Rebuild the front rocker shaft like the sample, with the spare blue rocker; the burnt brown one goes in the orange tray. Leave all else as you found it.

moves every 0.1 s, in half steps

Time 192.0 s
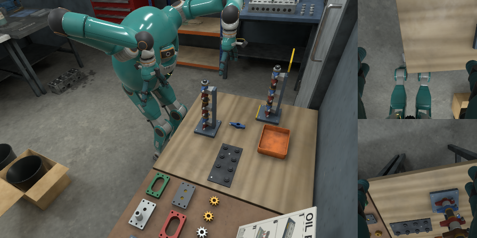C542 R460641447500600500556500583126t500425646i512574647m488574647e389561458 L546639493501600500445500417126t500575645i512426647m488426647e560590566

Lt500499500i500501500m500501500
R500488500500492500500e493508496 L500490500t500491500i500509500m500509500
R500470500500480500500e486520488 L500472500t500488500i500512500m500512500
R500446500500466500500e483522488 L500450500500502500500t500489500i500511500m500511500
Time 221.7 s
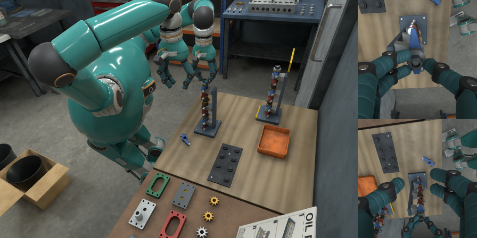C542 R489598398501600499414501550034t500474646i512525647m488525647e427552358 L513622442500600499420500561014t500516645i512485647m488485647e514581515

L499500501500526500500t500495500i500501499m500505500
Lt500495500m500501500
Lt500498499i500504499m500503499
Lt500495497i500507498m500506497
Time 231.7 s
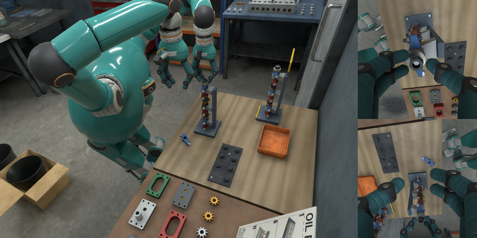C542 R489598398501600499414501550034t500474646i512525647m488525647e427552358 L514621442501600500573500432022t500520646i512481646m488481647e508567516

L499502499500614500500
L499500499500616500500e510518499
L497502500499616501500
L497500500499614501500
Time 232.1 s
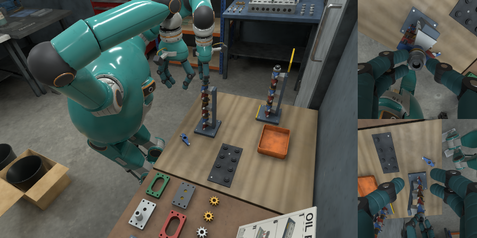C542 R489598398501600499414501550034t500474646i512525647m488525647e427551358 L514622441501600500495500400022t500520646i512481646m488481647e510571515

L500502500499614501500
L500500500499614499500e510522499
L499500501499614499500
L497500500499616501500
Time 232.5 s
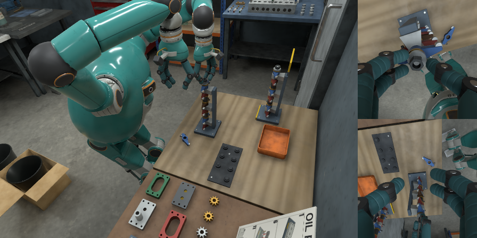C542 R489598398501600499414501550034t500474646i512525647m488525647e427552358 L513622441501600500420500439022t500520646i512481646m488481647e513577515

L499502501499616501500e507518496
L499502501500614500500
L499500501499614499500t500498500i500501500m500502500
L500500503497614500500t500495500i500505500m500506500e503506503
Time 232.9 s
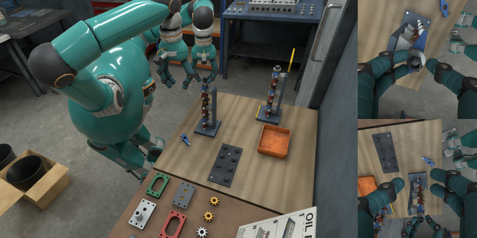C542 R489598398501600499414501550034t500474646i512525647m488525647e427552358 L513622442500600499402500522021t500520645i512481646m488481647e515581514

L501502504499614501500t500495500e500498503
L500500503500580500500t500495500i500505500m500506500
L497502500500534500500t500495500i500501500m500501500
L497502500t500495500i500499500m500501499
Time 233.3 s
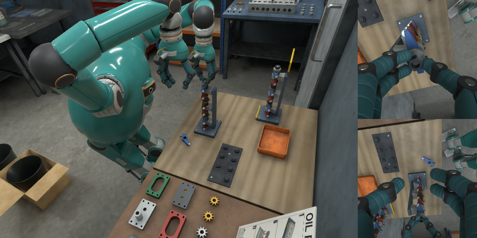C542 R489598398501600499414501550034t500474646i512525647m488525647e427552358 L513622442500600499431500572012t500514646i512485647m488485648e515582515

Lt500498499i500502499m500504498
Lt500495497i500506498m500507497
L499500499500486500500t500492495i500509497m500511496
L497500497500442500500t500490495i500509497m500512496
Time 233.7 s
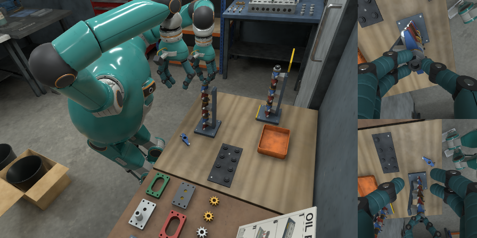C542 R489598398501600499414501550034t500474646i512525647m488525647e427552358 L513622442500600499428500569010t500512645i512487646m488485647e515582515

L497500497500402500500t500491497i500507498m500511497
L499498496501388501500t500494498i500503499m500509497
L499498496501386501500t500493498m500509497e489472500
L500500497503384500500t500492496i500504498m500510496
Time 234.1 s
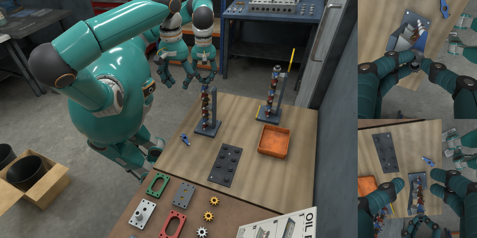C542 R489598398501600499414501550034t500474646i512525647m488525647e427552358 L513622441500600500400500497009t500512645i512487646m488485647e513577515

L502500496501384499500t500491496i500505498m500511496
L503500497500384500500i500506498
L504498499500386500500e486470505
L504498499500386500500m500511496
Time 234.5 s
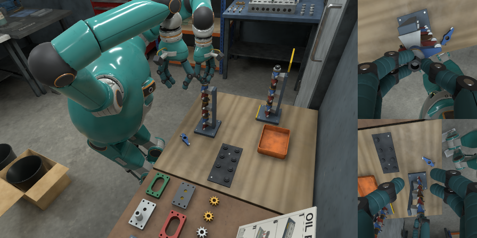C542 R489598398501600499414501550034t500474646i512525647m488525647e427552358 L513622441500600500438500422008t500512645i512488646m488486647e510571515

L504500499500384500500t500492497i500504499m500510496
L504500502500384500500t500491496i500505498m500511495
L504498502501386499500m500511496
L504500502501386499500e482472498
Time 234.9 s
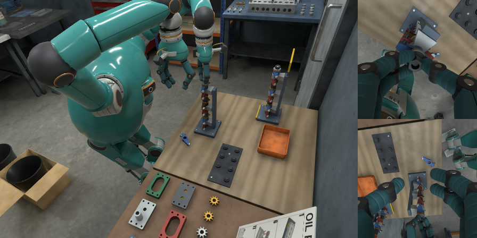C542 R489598398501600499414501550034t500474646i512525647m488525647e427552358 L514622441501600500520500402008t500512645i512488646m488486647e507566515

L506500503500384500500
L504498504500384500500e480470499
L504498504500386500500
L501500504501386499500
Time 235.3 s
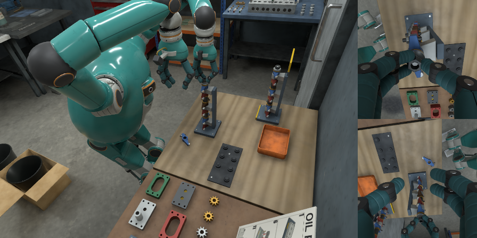C542 R489598398501600499414501550034t500474646i512525647m488525647e427552358 L514622441500600500588500453008t500512645i512488646m488485647e503560515

L501500504503384500500e473468495
L500498506501384501500
L498498504500386500500i500504499m500512495
L498500504501386499500
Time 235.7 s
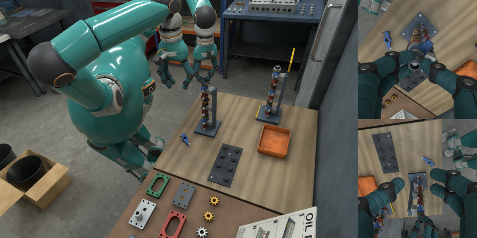C542 R489598398501600499414501550034t500474646i512525647m488525647e427552358 L514622442499600500593501537008t500512645i512488646m488485647e498553514

L498500504503386500500
L497498503503386500500e462468483
L499498501501400499500t500494498i500503499m500508497
L499498501500442500500t500499500i500501500m500502500
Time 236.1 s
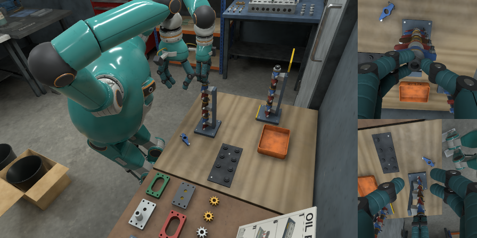C542 R489598398501600499414501550034t500474646i512525647m488525647e427552358 L514622442500600500536500593008t500512645i512488646m488485647e490547511

L500498500t500501500i500499500m500499500e504502502
Lt500502500i500498500m500497500e513510505
L500500497500514500500t500503500i500496500m500496500e518516508
L500500497500558500500t500505500i500495500m500495500e539534515
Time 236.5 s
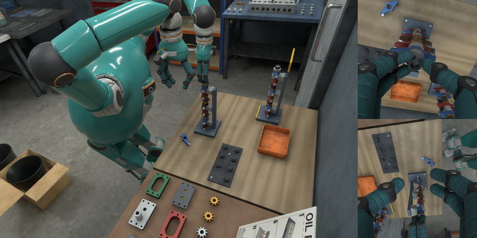C542 R489598398501600499414501550034t500474646i512525647m488525647e427552358 L513622442499600500532500595013t500515645i512486646m488483648e492548512

L501500499500598500500i500495500m500497499e556554521
L503500500500612500500t500503500i500497500m500499499
L501500501500614500500t500502500
L499498499499616499500
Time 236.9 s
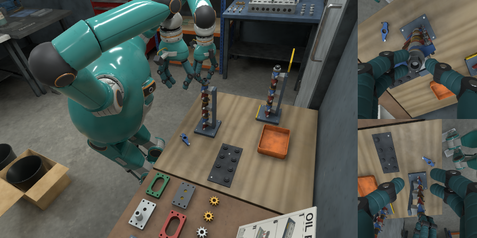C542 R489598398501600499414501550034t500474646i512525647m488525647e427552358 L514621442500600501590500544021t500519645i512481646m488480647e502558515

L499502499499616501500t500501500
L501502499499614501500
L501502499500614500500
L499500499499614499500
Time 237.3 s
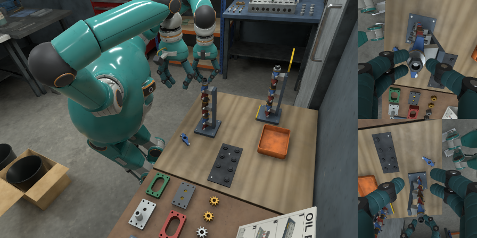C542 R489598398501600499414501550034t500474646i512525647m488525647e427552358 L514622442500600501591500459022t500520645i512481646m488481647e507565516

L497500497499614499500e510516499
L499500499500616500500
L499502499500616500500e510518496
L500502497499614501500
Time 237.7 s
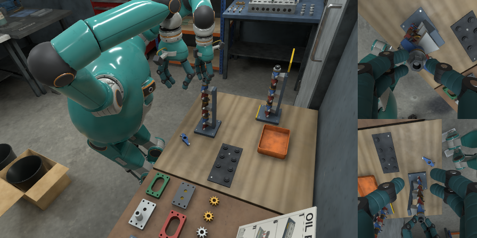C542 R489598398501600499414501550034t500474646i512525647m488525647e427552358 L514622441501600500527500404022t500520645i512481646m488481647e509570515

L499500499499614501500
L497500500499614499500
L497500500499616499500
L497502500500616500500e509520497
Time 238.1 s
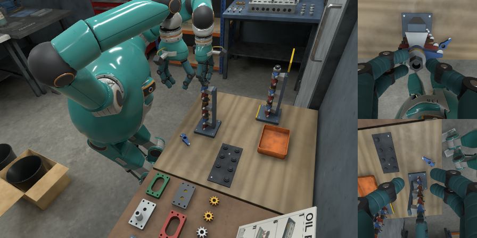C542 R489598398501600499414501550034t500474646i512525647m488525647e427552358 L514622441501600500444500417022t500520645i512481646m488481647e512576515

L500502500499614501500
L499500501499614501500
L499502501500614500500
L499502501499616499500
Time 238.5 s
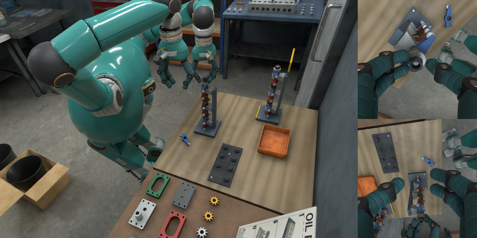C542 R489598398501600499414501550034t500474646i512525647m488525647e427552358 L513622442500600500401500490022t500520645i512481646m488481647e514581514

L499502501499616501500t500495500i500504500m500505500e503508500
L500500503499614501500e496488504
L500500503499600499500i500504500m500505500e496486504
L499502501500556500500t500495500i500504500m500506500
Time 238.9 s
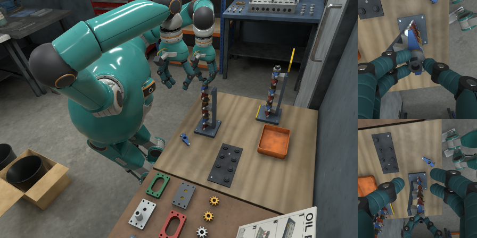C542 R489598398500600499414501550034t500474646i512525647m488525647e427552358 L513623442500600500425500566014t500515645i512484646m488484647e514581515

L497496500500518500500i500499500m500501500
Lt500498500
Lt500497498i500502499m500505498
L500502500500486500500t500494497i500506498m500509497
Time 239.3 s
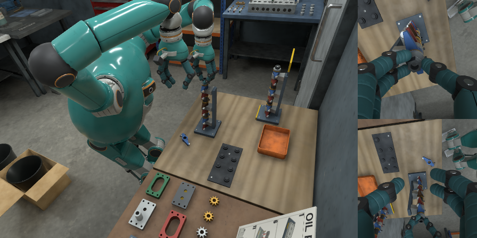C542 R489598398501600499414501550034t500474646i512525647m488525647e427552358 L513622442500600500431500572011t500513645i512485646m488484647e514581515

L500502497500444500500t500491496i500509497m500511496
L500500497500408500500i500507498
L500500497501394501500i500504499e490474501
L500500497501392501500t500494497i500501500m500508497
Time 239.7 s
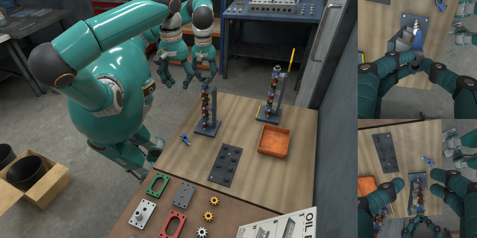C542 R489598398501600499414501550034t500474646i512525647m488525647e427552358 L513622442500600500402500522008t500512645i512489645m488485647e513577515

L500500497500390500500
L501500499500390500500t500493497i500503499m500506498
L503500497501390501500t500492497i500504499m500507498
L504500499503392500500t500491496i500505498e486474497
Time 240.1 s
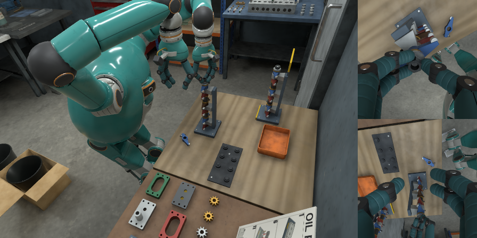C542 R489598398501600499414501550034t500474646i512525647m488525647e427551358 L513622441500600499418500443007t500512644i512488645m488487646e511573515

L503500500501392499500m500508497
L503500500500390500500
L504500502500390500500i500504499e483470500
L504500502501392499500
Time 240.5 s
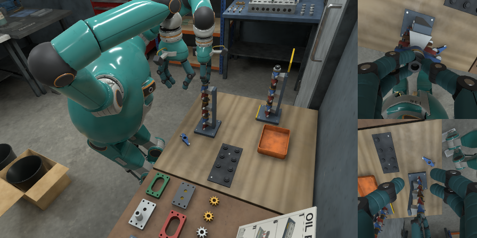C542 R489598398501600499414501550034t500474646i512525647m488525647e427552358 L514622441500600500487500401007t500512644i512489645m488487646e508566515

L504500502501392499500
L503500503500390500500
L503498503500392500500
L503500503501392501500e477470497
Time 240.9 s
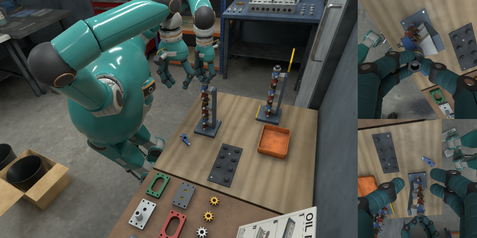C542 R489598398501600499414501550034t500474646i512525647m488525647e427552358 L514622441501600500564500423007t500512644i512489646m488487646e504561515

L501500504501392501500
L501498504501390499500
L501498504501390499500
L498500504500392500500e489486500
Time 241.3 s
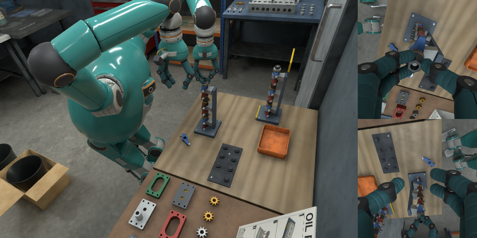C542 R489598398501600499414501550034t500474646i512525647m488525647e427552358 L514622442500600501600500495007t500512644i512489646m488487646e499555514

L498500504500392500500e496494504
L498500504501392501500e499498501
L497498503501392501500e501500501
L499500501500392500500
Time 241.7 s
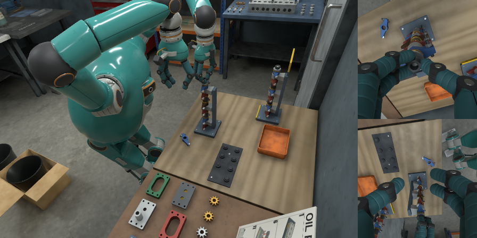C542 R489598398501600499414501550034t500474646i512525647m488525647e427552358 L514622442499600500572500570007t500512644i512488646m488487646e498554514

L497500500501390499500
L497498500503404500500i500506498
L500492500500446500500
L500488500
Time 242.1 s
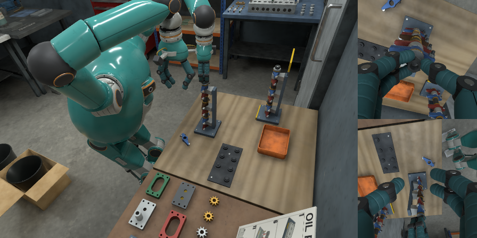C542 R489598398501600499414501550034t500474646i512525647m488525647e427551358 L513621442500600500515500599007t500511644i512488646m488487646e494550513

L500482500t500494498i500504499m500506499
L500476500i500503499m500505499
L500474500t500495498
L500476500
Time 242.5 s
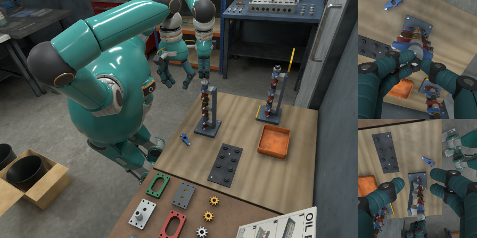C542 R489598398501600499414501550034t500474646i512525647m488525647e427551358 L514617442500600500514500599007t500512644i512488646m488487647e493549513

L500486500
hold
hold
L499484501500508500500
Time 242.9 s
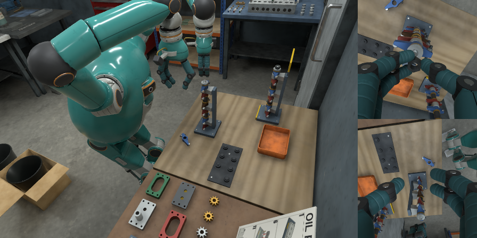C542 R489598398501600499414501550034t500474646i512525647m488525647e427551358 L514615442500600500514500599007t500512644i512488646m488487647e493548513

L496466507500518500500
L482454522500532500500
L468454542500542500500e508502553
L453466561500546500500e522518576
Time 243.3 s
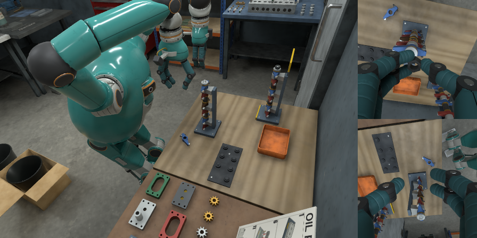C542 R489598398501600499414501550034t500474646i512525647m488525647e427552358 L509606447500600500536500593007t500512644i512488646m488487647e493547520

L447480575501546501500t500494498i500505498m500506498e516516584
L443482579501546501500e512518582
L441482578501544501500t500493497m500507497e505516578
L446486573500542503500t500491496i500506497m500508497
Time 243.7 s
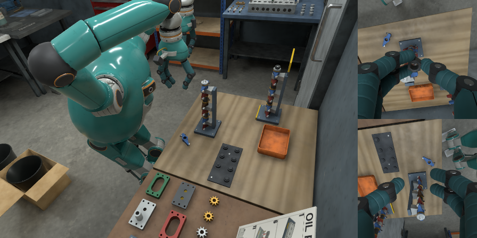C542 R489598398501600499414501550034t500474646i512525647m488525647e427552358 L497602464500600500566500575007t500512645i512488646m488487647e495551538

L452488565500538503500
L460492551501530501500
L471492536501522501500
L484496518t500493497i500505498m500507497
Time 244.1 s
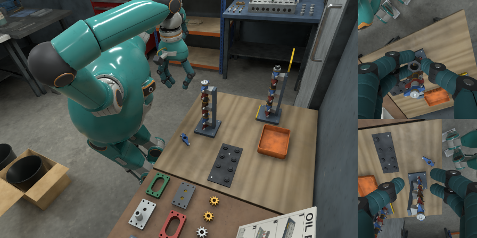C542 R489598398501600499414501550034t500474646i512525647m488525647e427552358 L489600476500600500582500558007t500512644i512489645m488487647e493552549

Lt500494498i500504499m500505498
hold
hold
hold
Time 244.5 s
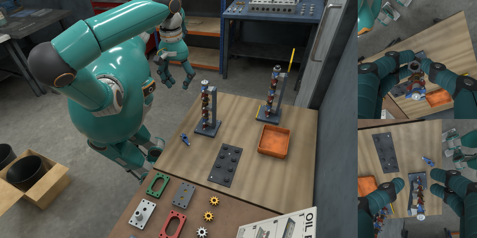C542 R489598398501600499414501550034t500474646i512525647m488525647e427552358 L488600476500600501582500557007t500512645i512488646m488487647e493552550

R499498499
R499498493501502499500 L500500500500502500500
R499496490503504497500
R498496486503504497500e489506491 L500500500500500500500
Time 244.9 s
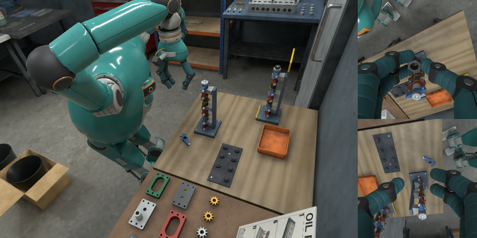C542 R489597397502600501415501552034t500474646i512525647m488525647e426553356 L488600476500600501583500556007t500512645i512488646m488487647e493553550

R496494482506506497500e483508488
R495492480507506496500e482514484
R495494477507508496500e484520480
R495494472507508496500e484522477
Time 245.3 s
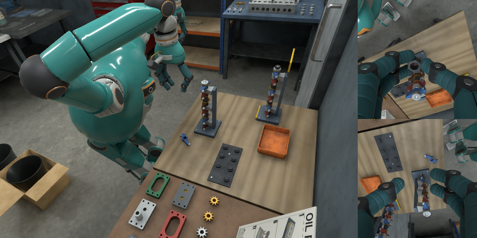C542 R488596392505600506417501556034t500474646i512525647m488525647e423556353 L488600477499600501582500557007t500512645i512488646m488487647e493553550

R495494472509508495500e481526474
R495496472511508495500e482528473
R495500472513508496500e485532470
R496502473513506496500e490536469
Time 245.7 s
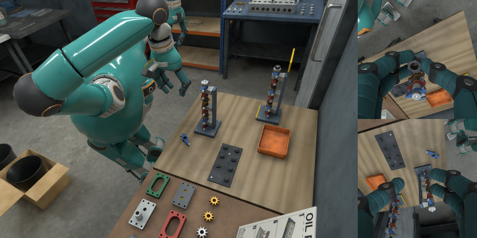C542 R487595386510598515421499561034t500474646i512525647m488525647e419562346 L488600476500600500582500557007t500512645i512488646m488487647e493552550

R498506477513506496500e494540470
R499508482514504498500e499542470
R502508484513502499500e506542472 L500498500
R506510489513500499500e513540473
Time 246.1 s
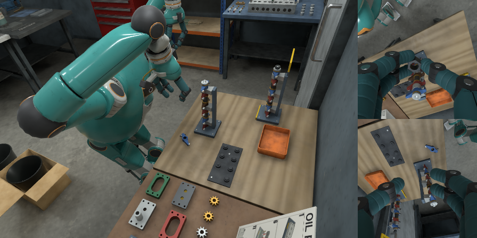C542 R487597382512596525422494563034t500474646i512525647m488525647e419572339 L488600476499600500582500557007t500512645i512488646m488487647e493553550

R509514495514498500500e519542474
R510514502513496502500e528540477
R513514507510494502500e536538480
R515512513508492503500e541534483
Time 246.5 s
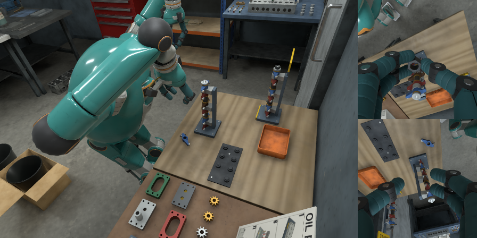C542 R490599383510593534420487559034t500474646i512525647m488525647e424581334 L488599476500600500582500557007t500512645i512488646m488487647e493553550

R516512520506490503500
R516512526504488504500e552524494
R516508529501488504500e551516499
R516504534499486501500e552508503
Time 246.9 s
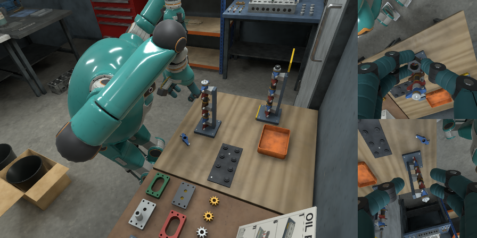C542 R493602389504593537416484551034t500474646i512525647m488525647e435586333 L488600476499600501582500557007t500512645i512488646m488487647e493553550

R515502539497486503500e554500507
R513502540494486503500e553492513
R512500539491486503500e552486517
R509498538489486503500e549482520
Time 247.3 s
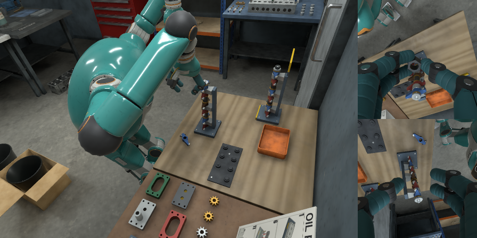C542 R496602397498595532411484543034t500474646i512525647m488525647e447585335 L488600476499600501582500557007t500512645i512488646m488487647e493553550

R507494537487488501500e543474522
R506494536486490500500e538474522
R503494533484490498500e533472524
R502494531484492498500e529470525
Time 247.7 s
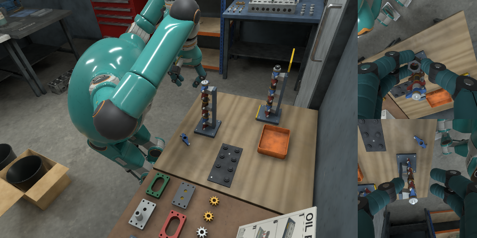C542 R497601405497598521408489537034t500474646i512525647m488525647e456579340 L488599476499600501582500557007t500512645i512488646m488487647e493553550

R501492527484492498500e521466525
R502494523484494498500e518468525
R499494520486496497500e516472523
R500492517486496497500e512474522
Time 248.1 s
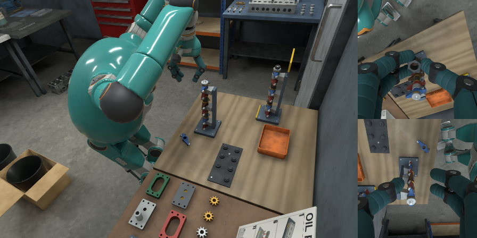C542 R497599409498600509406495534034t500474646i512525647m488525647e461572346 L488599476500600501582500557007t500512645i512488646m488487647e493552550

R500492514489496497500e508474520
R500494511490498498500e505478517
R500494508492498497500e502480514
R500498506493498498500
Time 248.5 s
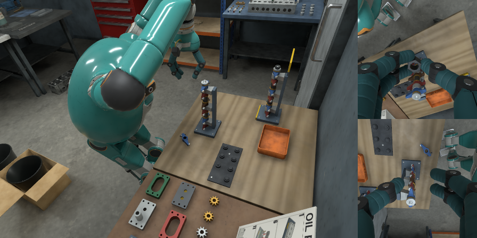C542 R497598411500600502405499532034t500474646i512525647m488525647e462567350 L488599476499600501582500557007t500512645i512488646m488487647e493553550

R498498504496500498500
hold
R499498501499500499500
hold
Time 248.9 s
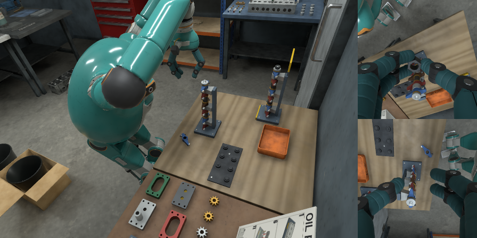C542 R497598412500600500405500532034t500474646i512525647m488525647e463566351 L488600476499600501582500557007t500512645i512488646m488487647e493553550

R500500500
hold
R501500501
R509500516500494500500
R520500533500486500500
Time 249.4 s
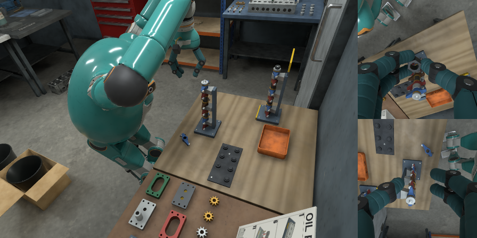C542 R498598414500600500404500529034t500474646i512525647m488525647e464565352 L488599476500600501582500557007t500512645i512488646m488487647e493553550

R531500553500476500500e540484542
R541502569500470500500e549482555
R546506580500464500500
R547516582500460500500
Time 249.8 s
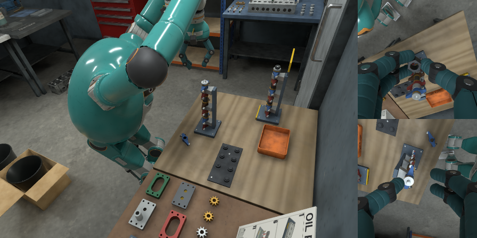C542 R507599430500600500400500505034t500474646i512525647m488525647e475562364 L488599476500600501582500557007t500512645i512488646m488487647e493553550

R542540573500456500500
R534562559501452499500
R522576535501456499500
R511580514501464499500
